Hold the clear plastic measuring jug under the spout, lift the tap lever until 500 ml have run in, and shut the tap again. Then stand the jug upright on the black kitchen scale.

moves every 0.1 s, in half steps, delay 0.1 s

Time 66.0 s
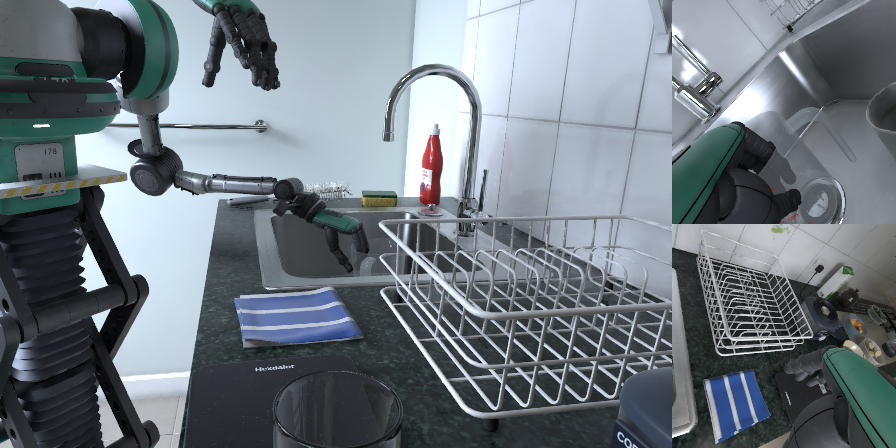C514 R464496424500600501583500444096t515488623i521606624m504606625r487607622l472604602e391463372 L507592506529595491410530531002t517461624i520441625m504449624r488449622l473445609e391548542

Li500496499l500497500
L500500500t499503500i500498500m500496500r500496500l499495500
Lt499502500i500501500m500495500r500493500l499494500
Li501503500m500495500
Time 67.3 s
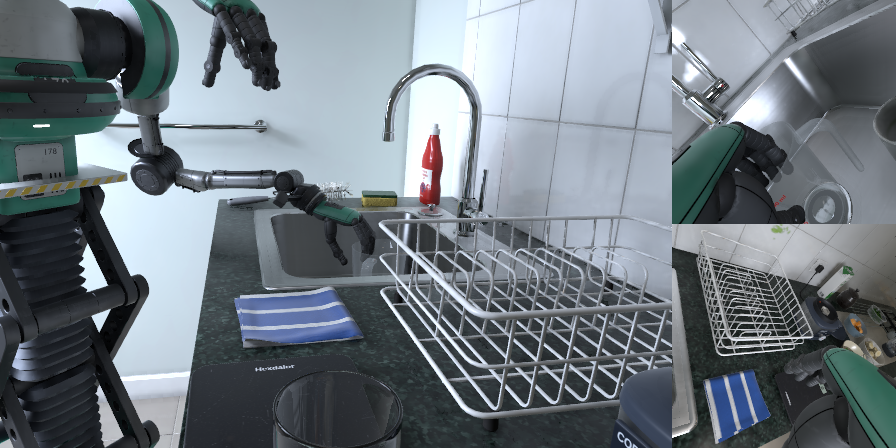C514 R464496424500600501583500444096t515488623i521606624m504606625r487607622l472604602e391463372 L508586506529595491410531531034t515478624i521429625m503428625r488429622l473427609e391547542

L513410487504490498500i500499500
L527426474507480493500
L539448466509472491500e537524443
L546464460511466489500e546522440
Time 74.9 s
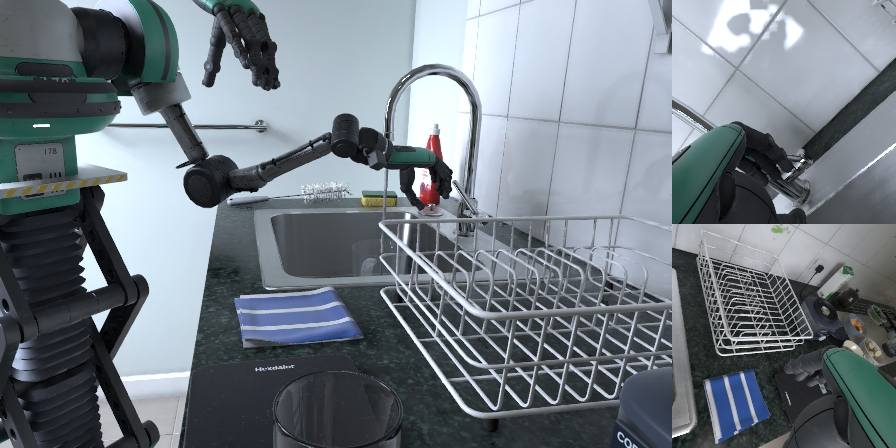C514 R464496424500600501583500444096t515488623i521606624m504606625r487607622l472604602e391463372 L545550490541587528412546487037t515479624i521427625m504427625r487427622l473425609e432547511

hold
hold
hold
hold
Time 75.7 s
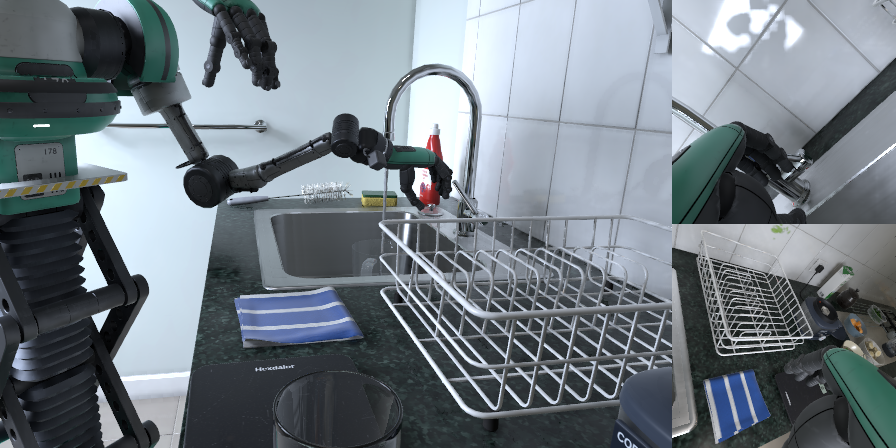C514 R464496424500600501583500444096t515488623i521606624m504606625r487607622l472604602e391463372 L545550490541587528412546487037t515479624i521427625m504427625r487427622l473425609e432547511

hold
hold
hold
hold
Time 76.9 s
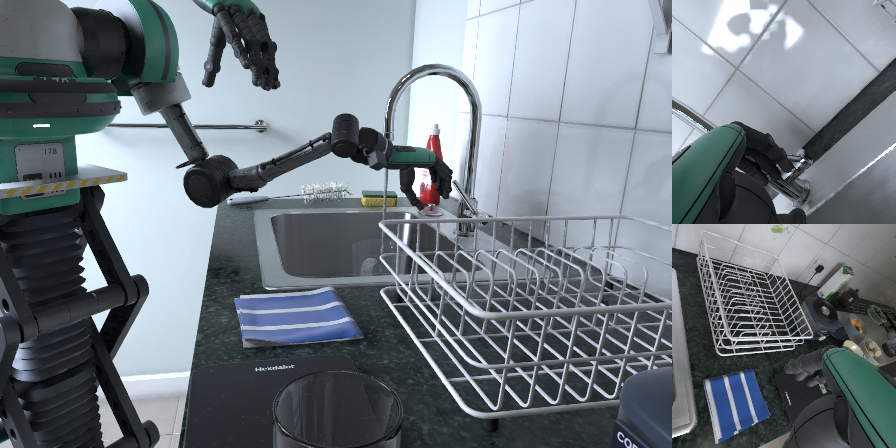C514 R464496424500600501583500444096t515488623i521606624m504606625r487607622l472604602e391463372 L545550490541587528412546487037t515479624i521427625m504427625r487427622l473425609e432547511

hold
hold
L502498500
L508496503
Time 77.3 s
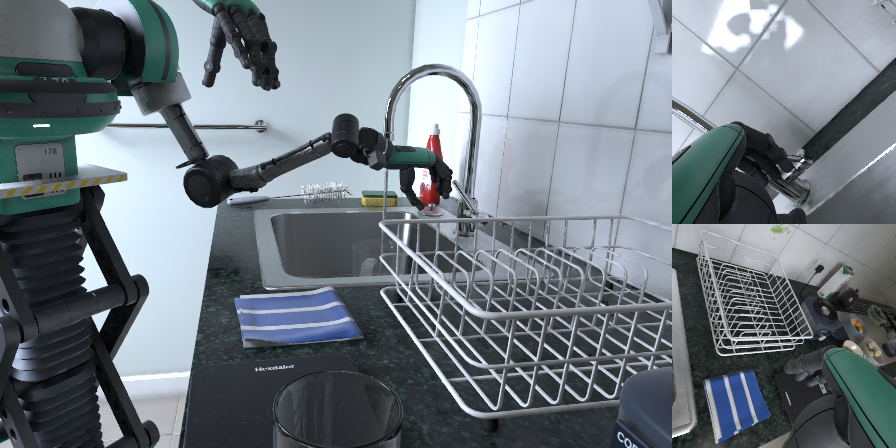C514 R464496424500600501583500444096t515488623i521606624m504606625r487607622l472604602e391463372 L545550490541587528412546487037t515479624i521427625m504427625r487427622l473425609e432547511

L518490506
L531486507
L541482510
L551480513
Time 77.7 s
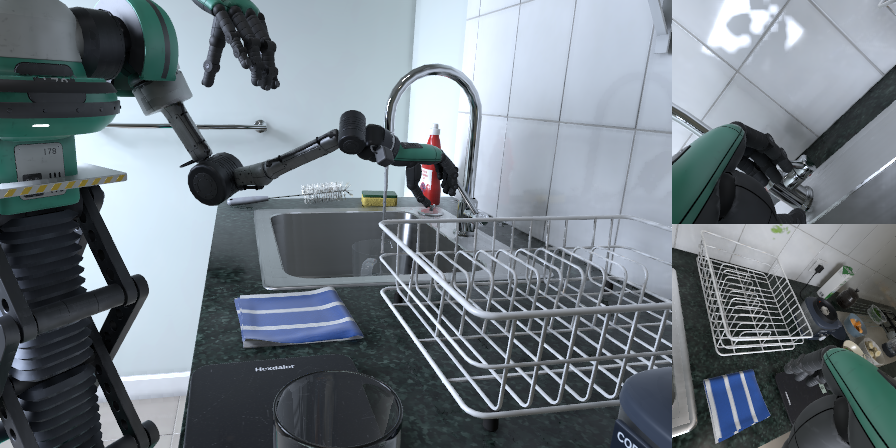C514 R463496424500600501583500444096t515488623i521606624m504606625r487607622l472604602e391463372 L549547491541587528412546487035t515479624i521427625m504432624r487427622l473425609e434546511

L555482517m500494501
L557486517m500493501
L555490517m499492501
L547494516m499493501
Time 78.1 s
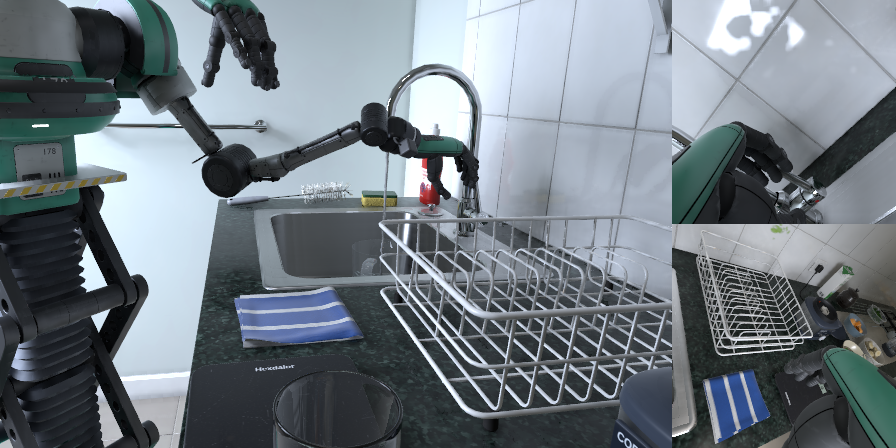C514 R463496424500600501583500444096t515488623i521606624m504606625r487607622l472604602e391463372 L559544493541586529412546487036t515479624i521427625m505430624r487427622l473425609e442541509

L537496514m499493502
L525498512
L517498512m498492502
hold
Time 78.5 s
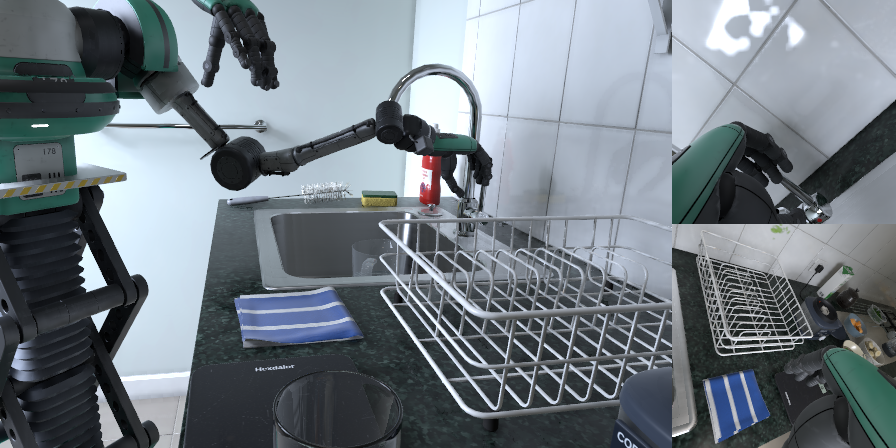C514 R463496424500600501583500444096t515488623i521606624m504606625r487607622l472604602e391463372 L565543493542586529412546487034t515479624i521427625m505433624r487429622l473425609e447537508

Lm498487503r500497500
L509502511m498486503r500496500
Lm498485503r500495500
L507502511m497484503
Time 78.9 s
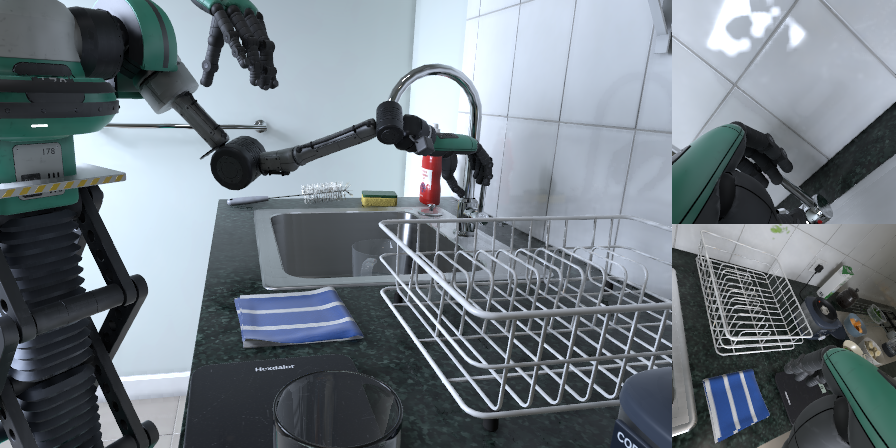C514 R463496424500600501583500444096t515488623i521606624m504606625r487607622l472604602e391463372 L565543493542586529413547487034t515479624i521427625m505433624r487430621l473425609e447537508

L497506508m497483503r500494501
L484514504m497482502
L458524498m497484502
L434534492r500501500
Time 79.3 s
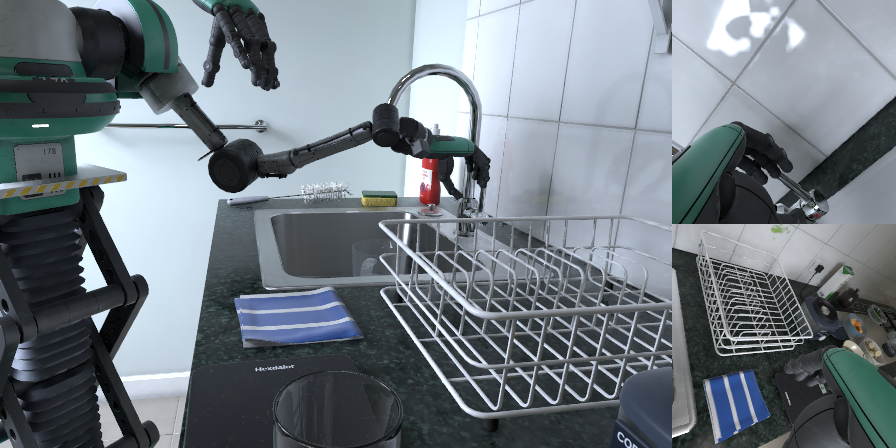C514 R464496424500600501583500444096t515488623i521606624m504606625r487607622l472604602e391463372 L563545493542586529413547488040t515479624i521427625m504421626r487424622l473425609e446538508

L411542482m500502500r500503500
L400544479498502502500m502510498
R498500498 L395546482498508504500m502512498e413542532
R500500500 L396548494495512506500e409534546
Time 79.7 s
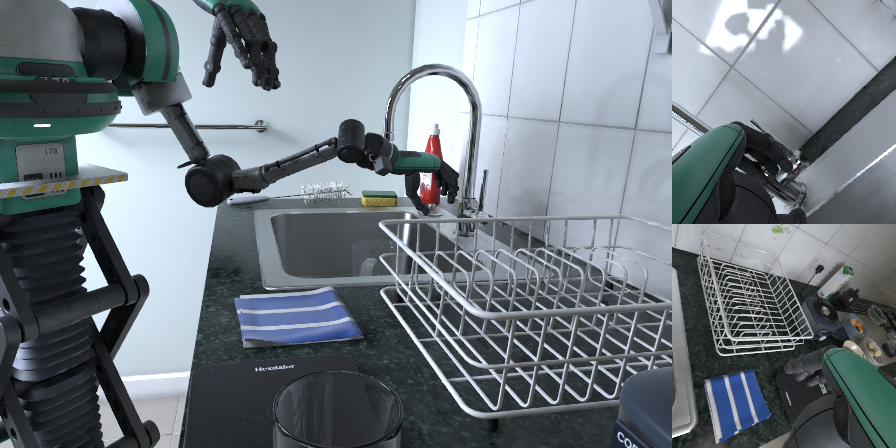C514 R463496425500600501583500444096t515488623i521606624m504606625r487607622l472604602e391463372 L545553490542587527412546487040t515479624i521427625m503421626r487427622l473425609e433547511

L403548511493520507500
L409546526491528511500
R500498502 L422538537491534513500
L434532542489536513500
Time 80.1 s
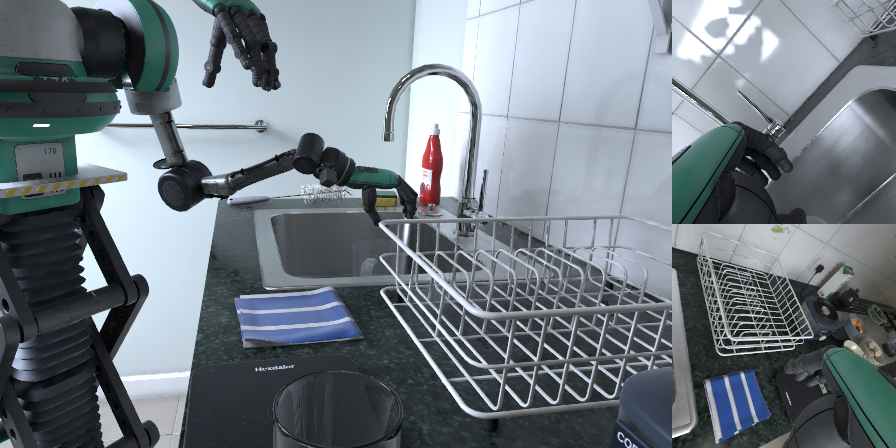C514 R464496425500600501583500444096t515488623i521606624m504606625r487607622l472604602e392463372 L526563493540590517409541499037t515479624i521427625m504427625r487427622l473425609e414552523

L442528543487536513500
L444526541487536513500
L450524540489534513500
L456522536491530511500
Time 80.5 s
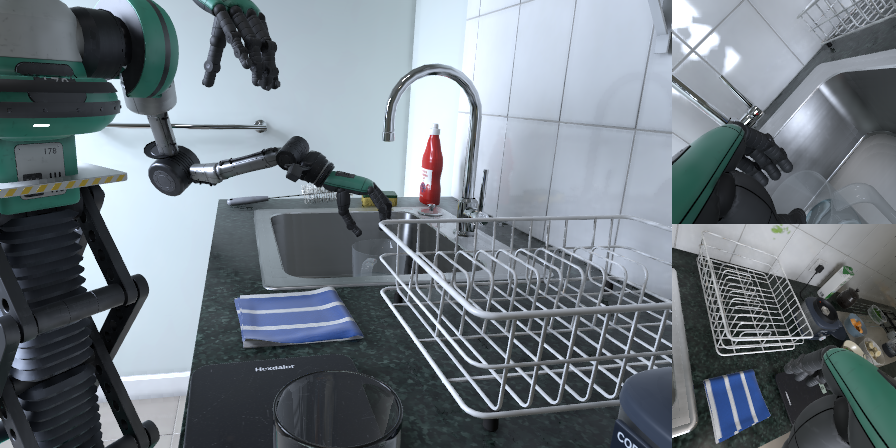C514 R464496425500600501583500444096t515488623i521606624m504606625r487607622l472604602e391463372 L514569501534594499408534519037t515479624i521427625m504427625r487427622l473425609e402547543

R500500500 L467516527493522507500
L476510516493514505500
L489504507
hold
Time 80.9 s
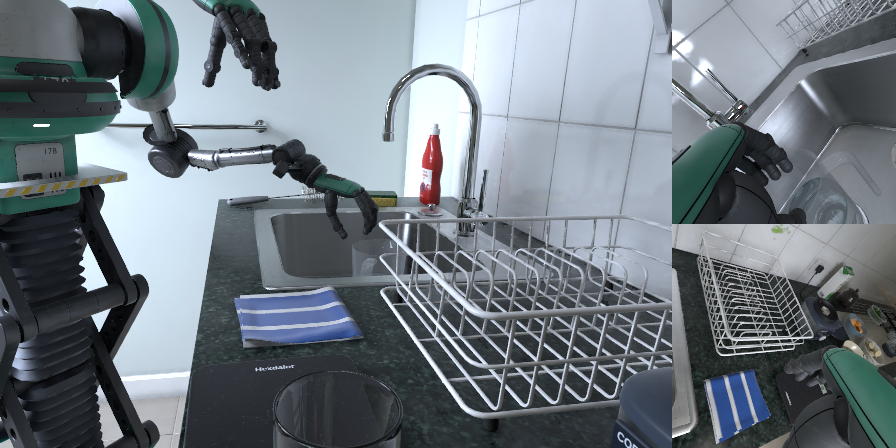C514 R464496425500600501583500444096t515488623i521606624m504606625r487607622l472604602e391463372 L507572506529595490410530530037t515479624i521427625m504427625r487427622l473425609e397539556

hold
L500500500
L500502500t500499500i500502500m500503500r500504500l500502500
L502512502t500496500i500504500m500505500r500506500l500504500
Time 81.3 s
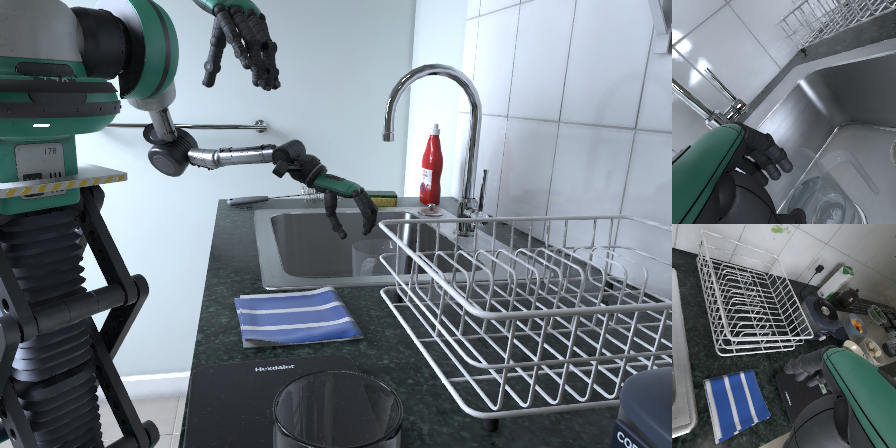C514 R464496425500600501583500444096t515488623i521606624m504606625r487607622l472604602e391463372 L507572506529595490410530530037t515479624i521428625m504427625r487427622l473425609e396538557

L504526502i500504500l500504500
L502546504i500504500m500505500r500506500l500505500
L502560502t500497500i500504500m500505500r500506500l500505500
L500564502t500497500i500504500m500505500r500506500l500505500
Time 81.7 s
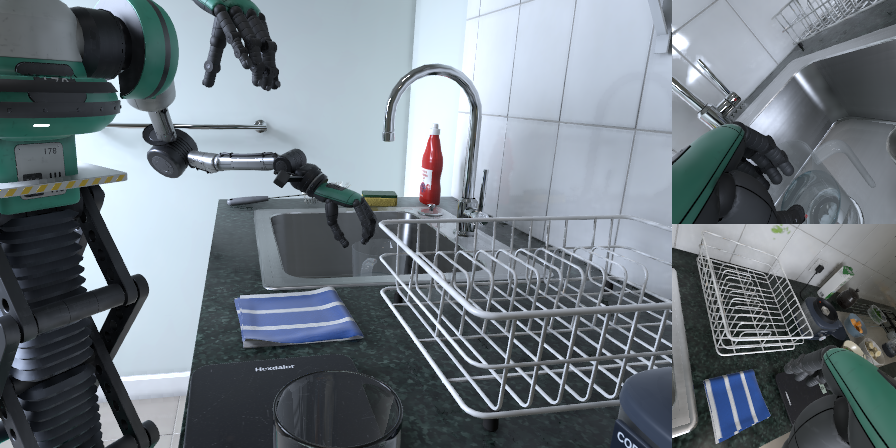C514 R464496425500600501583500444096t515488623i521606624m504606625r487607622l472604602e391463372 L508579506528595490410530531028t515476624i521432625m504433625r487434622l473430609e396539556

L500560500t500497500i500504500m500505500r500506500l500505500
L500548502t500497500i500504500m500505500r500506500l500505500
L500534502t500497500i500505500m500505500r500506500l500505500
L500518500t500496500i500505500m500505500r500506500l500505500
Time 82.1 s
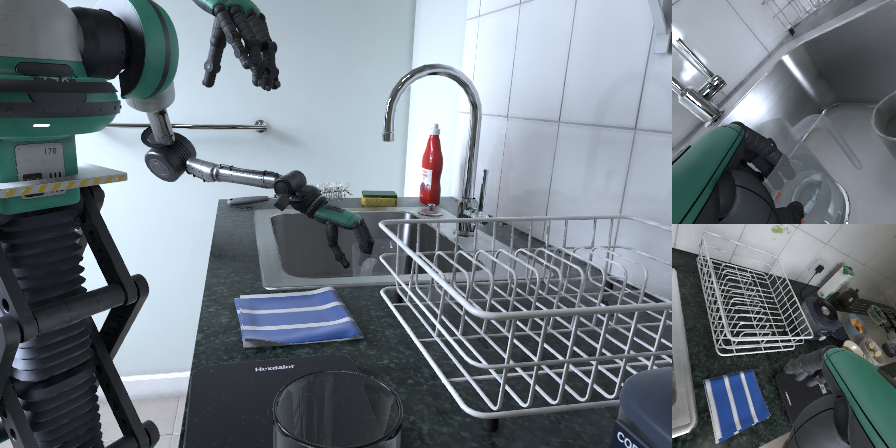C514 R464496425500600501583500444096t515488623i521606624m504606625r487607622l472604602e391463372 L508590507528595490410530531019t515473624i521437625m504439625r487442622l473436609e396541553

Lt500496500i500505500m500505500r500506500l500506500
Lt500496500i500505500m500505500l500506500
Lt500496500i500505500m500505500l500506500
Lt500496500i500502500m500505500l500505500
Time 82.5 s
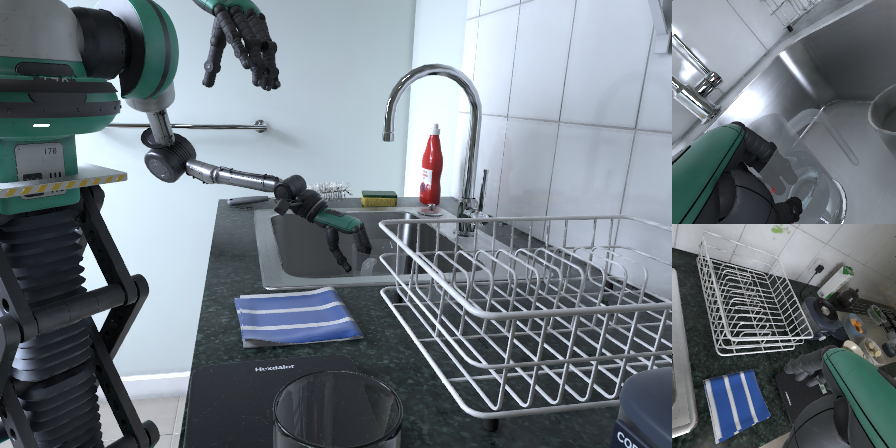C514 R464496425500600501583500444096t515488623i521606624m504606625r487607622l472604602e391463372 L508592506529595490410530531009t515468624i521442626m504445626r487448622l473443610e396541553

L498500500t500496501i500500499
Lt500495500
Lt501492498i499507498m501502499r500504500l500504500
Lt502485494i499513497m501504498l500502499
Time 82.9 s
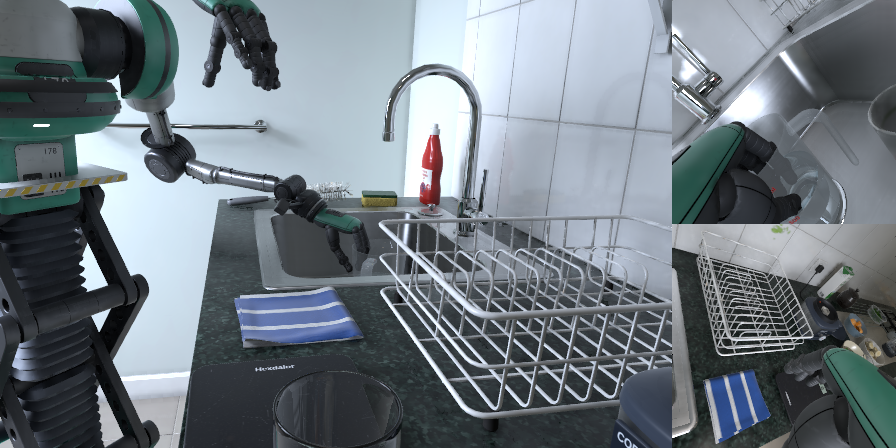C514 R464496425500600501583500444096t515488623i521606624m504606625r487607622l472604602e391463372 L508592506529595490410530531004t515465625i521442625m504449625r487449622l472447610e396541553

Lt502478490i499517494m501506496l501503499
Lt502476489i499517493l501503499
Lt501475488i499518492m500505497
R498500498 L500498500t501474487l501503499
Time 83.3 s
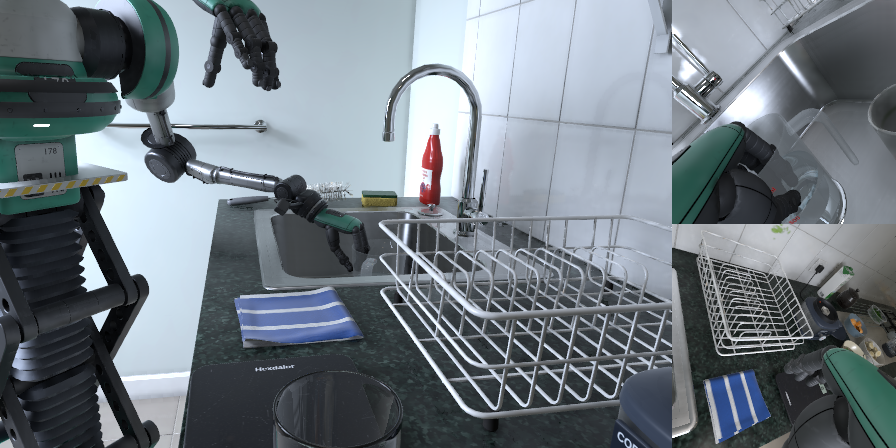C514 R464496425500600501583500444096t515488623i521606624m504606625r487607622l472604602e391463372 L508592506528595490410530531000t517462623i521445626m505452624r487452622l473448610e396541553

R493500487 L500488500500500498500t501472487i498520491m500506497l501503499
R488500475 L498476500498500496500
R480498454 L496454498m501505498l499503499
R472498437 L493434491498502496500
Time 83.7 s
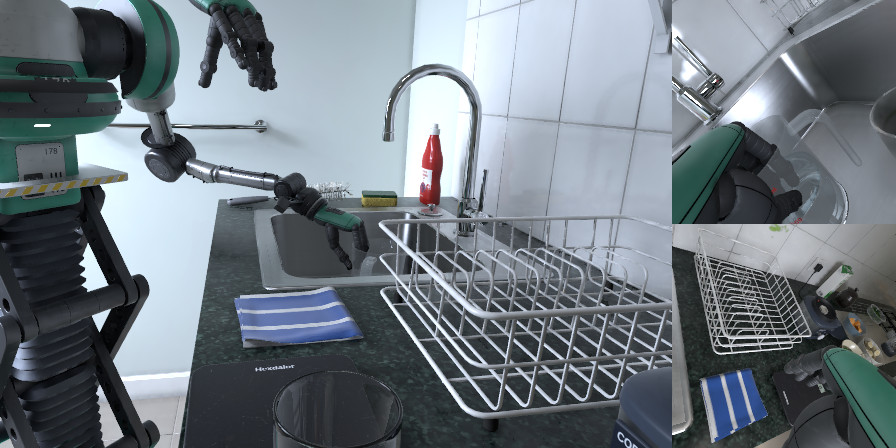C514 R462496421500600501583500444096t515488623i521606624m504606625r487607622l472604602e390464370 L508590507529595490410530531000t518463624i522446626m504453623r487453622l474449610e395541553

R467498425 L488412483500504496500
R465498422 L478398474500506498500t499471486i497519492l500503499
R467498423 L473390467500508498500
R467500425 L473388461500508498500
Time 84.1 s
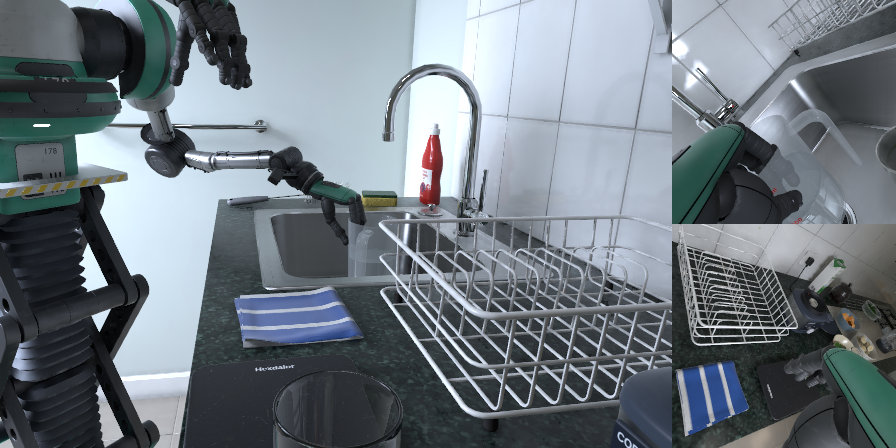C514 R456496407500600501583500444096t515488623i521606624m504606625r487607622l472604602e380465360 L505573503529595489411531533000t519463624i524446626m505454624r487453622l474449609e395539556

R467500425 L478390456500508498500e529488515
R467498423 L485392446500510498500t497469486i494517492m500502499
R467498423 L490396437500510498500
R467500423 L494400431500510498500
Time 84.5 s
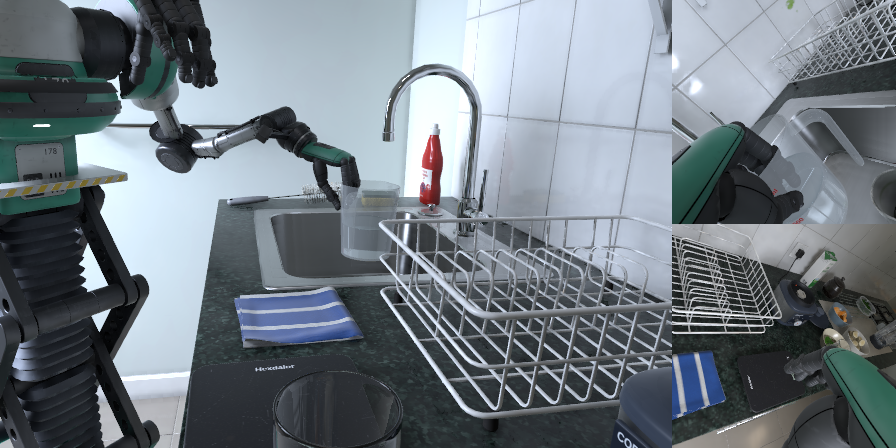C514 R449496391501600501583500444096t515488623i521606624m504606625r487607622l472604602e367468352 L501552494528595487413531538000t518463624i519447625m505453624r487453622l474449609e400536559

R467500423 L499404428500510498500t498471486m500504498l502503499
R467500423 L503408426500510498500
R467498425 L503408424498510498500
R467498425 L503410422498510498500l500502499
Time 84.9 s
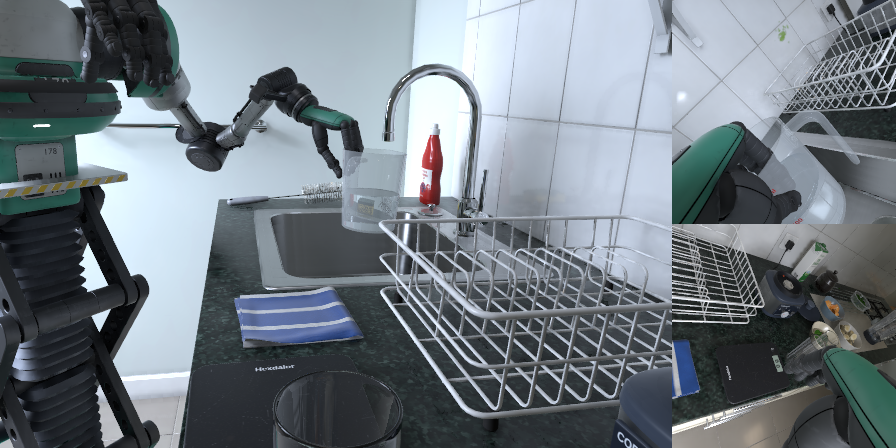C514 R443496375500600501583500444096t515488623i521606624m504606625r487607622l472604602e353471347 L501533479527595486416531544000t517463624i517448625m505453624r487453622l473450609e419534557

R467498423 L501412420498510498500
R467500423 L500416416500510498500
R469500427 L496424409498510496500t497471485i503517492m500504497e593470434
R470500431 L495434403498512496500e578482417
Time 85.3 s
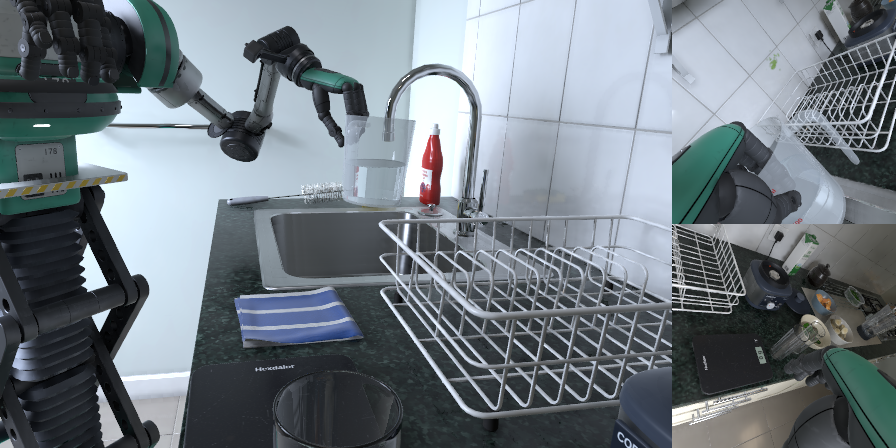C514 R436496360500600500583500444096t515488623i521606624m504606625r487607622l472604602e341474345 L501517462526595484419530550000t517463624i517448625m504453624r487453622l473450609e441527550

R475500443 L492446395498512498500
R481498462 L490454391498512498500
R492500481 L486466388496512498500t495470486i500516493l499502499
L482474388496512496500
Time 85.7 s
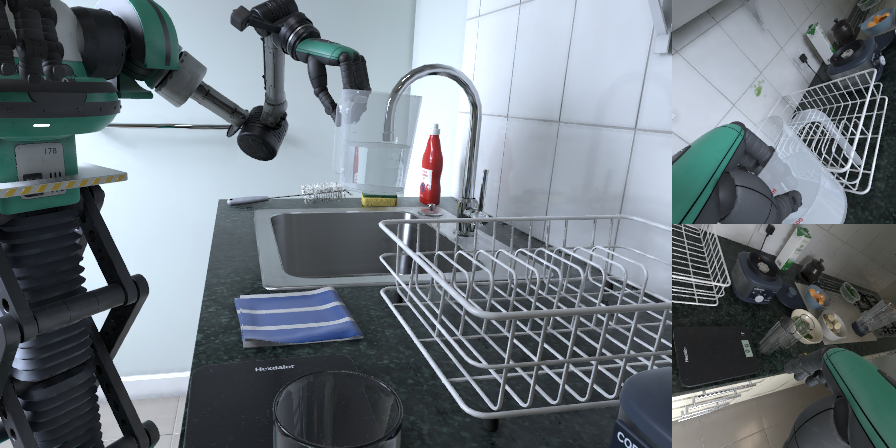C514 R432496350501600500583500444096t515488623i521606624m504606625r487607622l472604602e333475345 L500508440524595482423530557000t517463624i519447625m504453624r487453622l474450609e456523531

L476482389496512496500
R498498502 L470488389496514498500t496471486i503518492
R496498502502500500500 L464496390498512498500
L458502392498512498500
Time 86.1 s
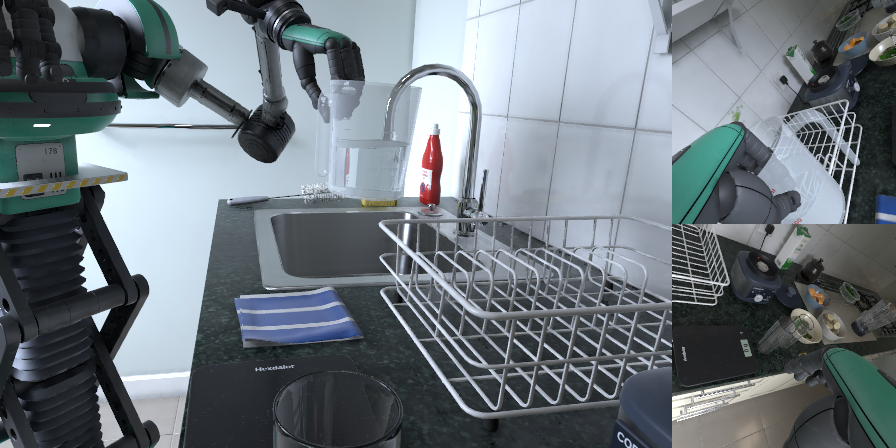C514 R432496350500600500583500444096t515488623i521606624m504606625r487607622l472604602e333475345 L495506417522595480429530563000t516463624i518447625m504453624r487453622l472450609e460521511

L452510393496512498500t495471486i501517493
L449514397496512498500
L447518399496510498500
L447518401496510498500t495471486i503519491l499502499
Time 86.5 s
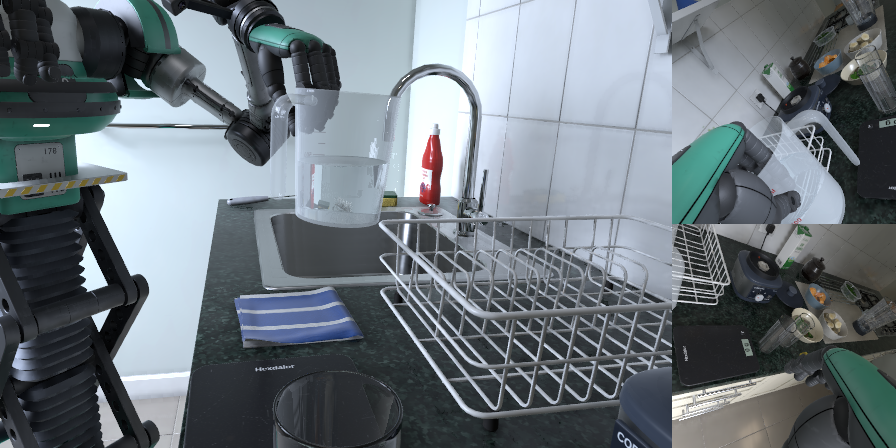C514 R432496349500600501583501444096t515488623i521606624m504606625r487607622l472604602e333475345 L485509395521595478434530569000t516463624i516447625m504453624r487453622l472449609e459521495

L445520398496510498500e487486441
L449524401498510498500e493476447
L457538406498510498500t494470485i501517492m501504498e487484451
L468554415496510498500e474502455
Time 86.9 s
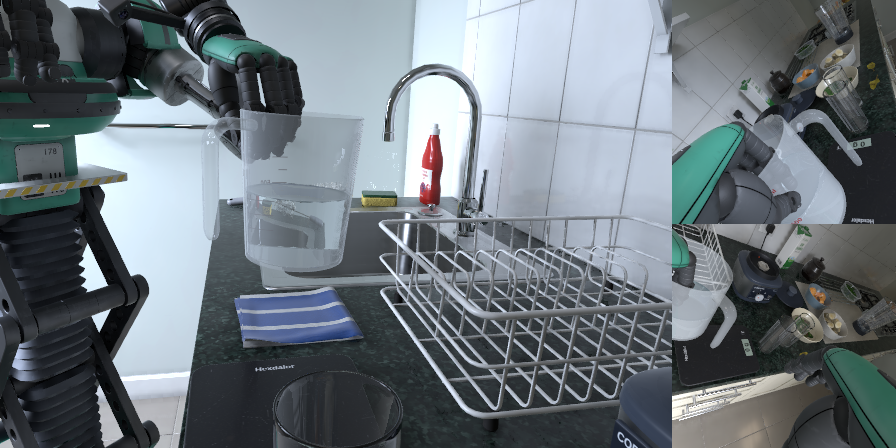C514 R432496349500600501583501444096t515488623i521606624m504606625r487607622l472604602e333475345 L474515375520595477439530573000t516463624i519447625m504453624r487453622l472449609e456518481

L484572430496508498500t493470485i500516493e473516471
L497580447e475520484
L505576466496502500500e481520492
L504560474496504500500i503519491e484516497
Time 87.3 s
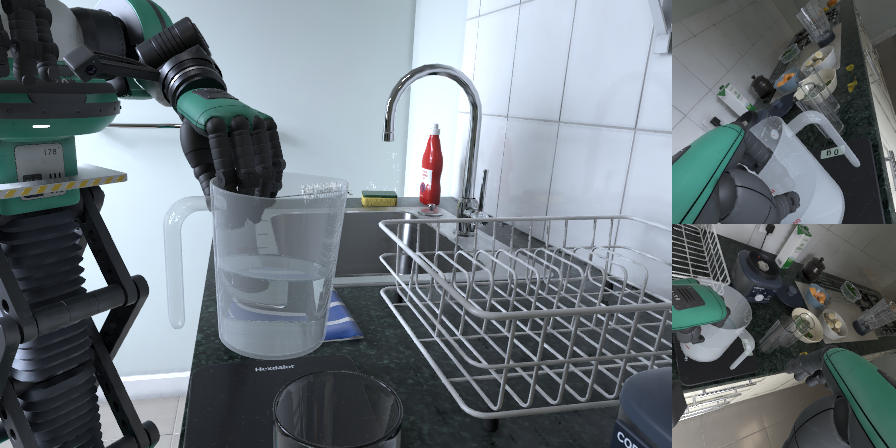C514 R432496349500600501583501444096t515488623i521606624m504606625r487607622l472604602e333476345 L472530361519595476442530576000t515463624i516447625m505453624r487453622l471449609e451519474

L503544484e488512499
L503526490e492508499
L500510496t493470485i501517492e496506502
L498500500i500516493e500504502
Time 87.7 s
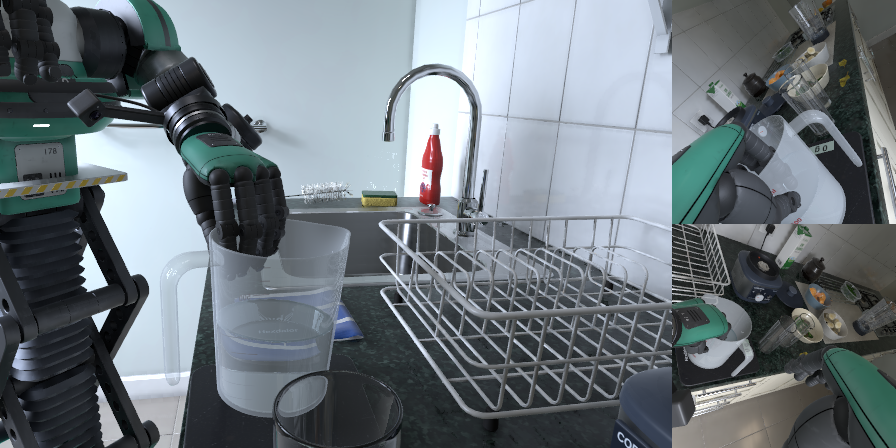C514 R432496349500600501583500444096t515488623i521606624m504606625r487607622l472604602e333475345 L473539358518595475443531577000t516463624i519447625m505453624r487453622l472448609e448521473

Li501517492e500502502
Li503519491
L498492502498500496500t493471485i501518492
L498494502i500516493
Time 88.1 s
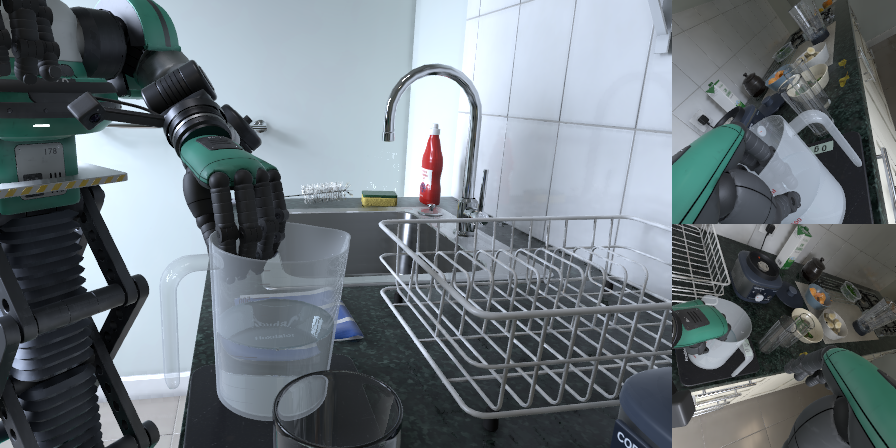C514 R432496349500600501583500444096t515488623i521606624m504606625r487607622l472604602e333475345 L473539358518595475444531577000t516463624i520447625m505453624r487453622l472448609e448521473

R498498502
Lt491469484i498511495m500503498
R498498504 Li497509496m500502499l496503500
hold
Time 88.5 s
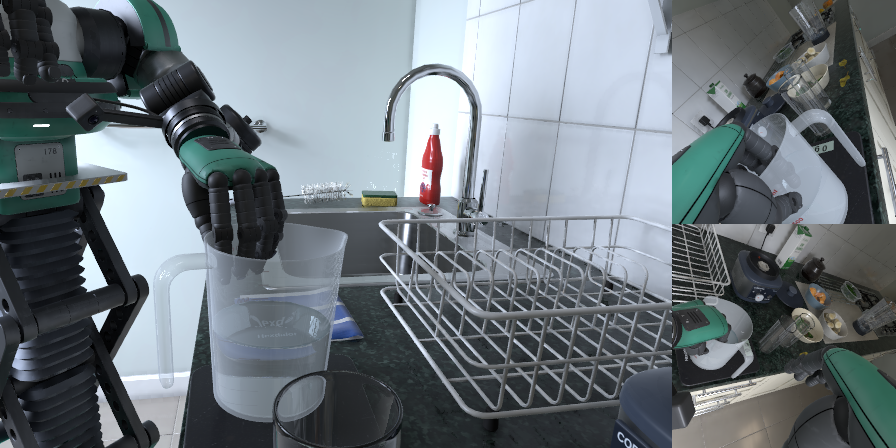C514 R432496349500600501583501444096t515488623i521606624m504606625r487607622l472604602e333475345 L473539358519595475444531577000t517464624i523447625m505453624r487453622l474448609e448521473

R498498502 Li498514494m500503498l498504499
hold
L500496500i499516493l499504499
L500498496498500496500
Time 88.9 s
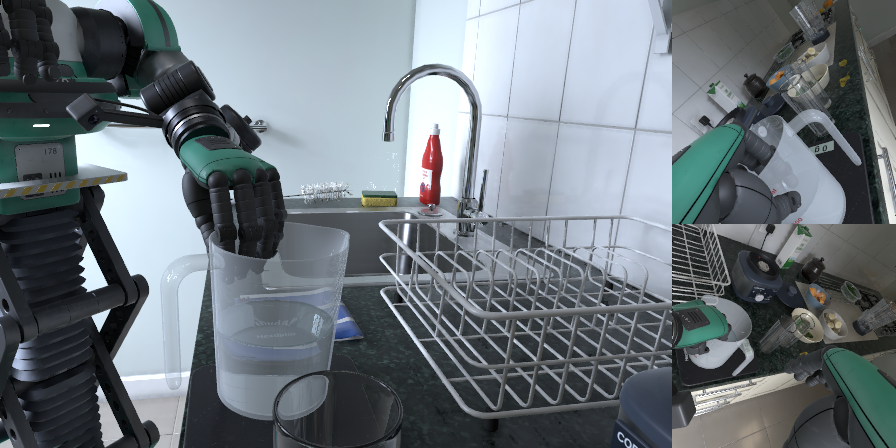C514 R432496350500600501583501444096t515488623i521606624m504606625r487607622l472604602e332475345 L473539358519595475444531577000t516463624i521446626m505453624r487453622l473449609e448521473

L501500494
L501502494500500496500i498514494m500503499
L501504494500500496500
L501502492501500494500
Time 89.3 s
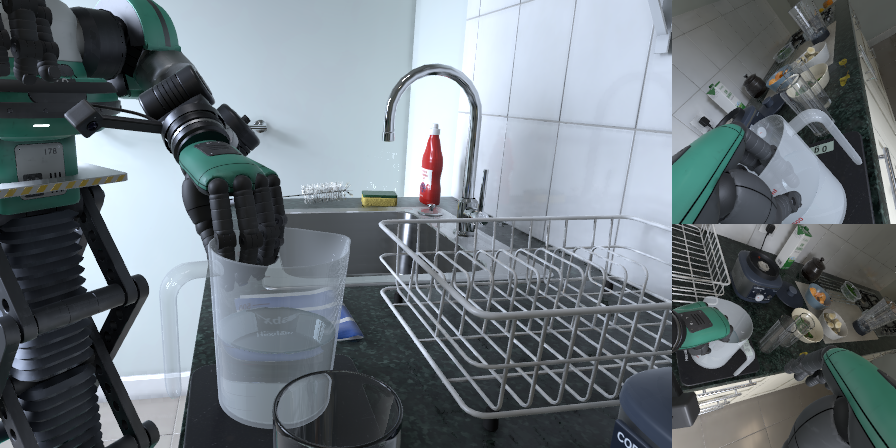C514 R432496350500600501583501444096t515488623i521606624m504606625r487607622l472604602e332475345 L473541356520595476444532577000t517463624i521446626m505453624r487453622l473449610e448521472

L501502494
L501500494501500494500t491470485i499516493l500503499
L500504496
L500504498
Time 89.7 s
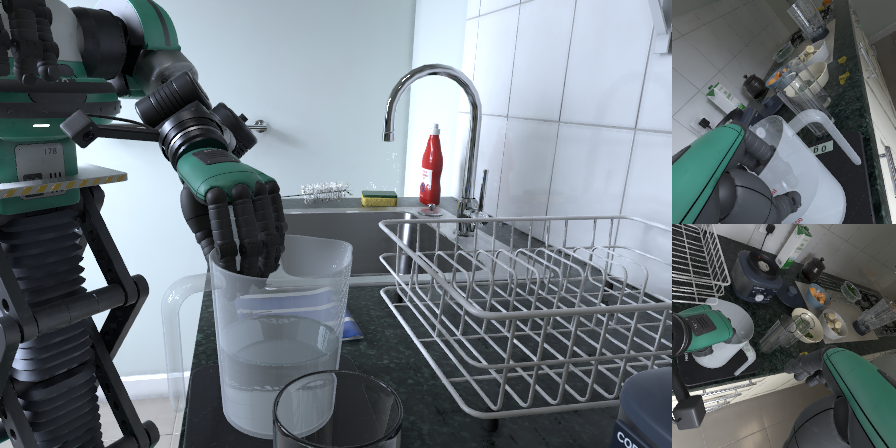C514 R432496350500600501583501444096t515488623i521606624m504606625r487607622l472604602e332475345 L474542355522595477445532577000t516463624i521446626m505453624r487453622l473449610e447521470

L500506500i498514494
L500508502
L500494504
Lt491472485i500518492m500504498l501504498
